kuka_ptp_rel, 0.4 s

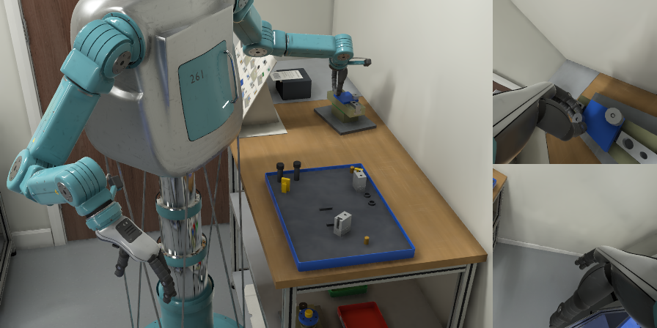R joints -22 29 46 124 53 -83 -15, 287 -482 1093, 0 0 -100, 100 0 0, 96, tips 15 -12 123, 21 106 124, 4 106 125. L joints -16 43 34 70 7 -81 89, 146 741 958, -1 0 -100, 53 -85 0, 17, tips 16 -32 124, 24 -62 125, 6 -65 125. Torso joints 514. Base. Camera 910 -1150 1888, -44 73 -52, 86 51 -1

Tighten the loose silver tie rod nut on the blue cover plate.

R: PTP_REL {A1 0.05, A2 0.04, A3 -0.07, A4 -0.03, A5 -0.04, A6 -0.01, A7 0.04}
L: PTP_REL {A1 -22.17, A2 1.98, A3 4.02, A4 6.05, A5 21.56, A6 32.42, A7 -34.92}
L: GRIP(0.1)
L: SET_thumb({thumb_x 1.4, thumb_y -14.5, thumb_z -8.1})
L: SET_index({index_x -1.0, index_y 7.7, index_z -3.0})
L: SET_middle({middle_x -0.8, middle_y 7.5, middle_z -3.4})
